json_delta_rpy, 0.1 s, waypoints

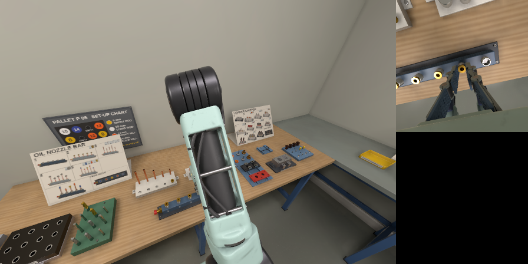R 393 -69 77, 0 0 -100, 0 -100 0, 19. Base. Camera 2 102 740, 77 -31 -55, -37 -93 0

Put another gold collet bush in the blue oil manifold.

{"arm": {"position": {"x": 0.0, "y": -0.1, "z": -2.6}, "rotation": {"roll": 0.1, "pitch": -0.4, "yaw": 0.0}, "grip": 0.24}, "base": {"forward": 0.1, "left": 0.3, "turn_left": 0.0}}
